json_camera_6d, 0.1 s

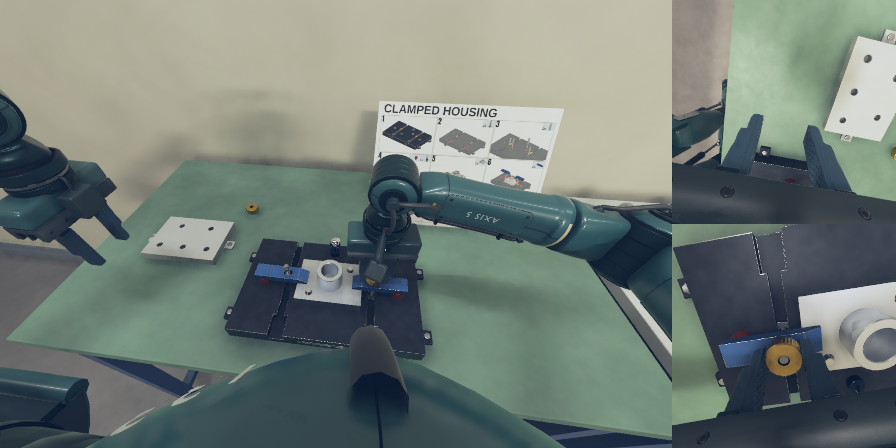R 73 96 470, -1 70 71, -100 -4 3, 33. L -364 34 398, 0 70 71, 14 -70 70, 42. Base. Head 7 46. Camera 492, 0 -70 -72
{"right": {"position": [0.073, 0.096, 0.470], "rotation": [-0.050, 0.712, -0.701, -0.999, -0.041, 0.030], "gripper": 0.033}, "left": {"position": [-0.364, 0.034, 0.398], "rotation": [-0.991, -0.101, 0.093, 0.137, -0.704, 0.697], "gripper": 0.042}, "base": [0.000, 0.000, 0.000], "head": [0.117, 0.799]}

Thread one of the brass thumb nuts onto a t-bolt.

{"right": {"position": [0.073, 0.095, 0.469], "rotation": [-0.513, 0.604, -0.610, -0.858, -0.377, 0.349], "gripper": 0.000}, "left": {"position": [-0.365, 0.034, 0.398], "rotation": [-0.991, -0.101, 0.093, 0.137, -0.704, 0.696], "gripper": 0.042}, "base": [0.000, 0.000, 0.000], "head": [0.120, 0.799]}
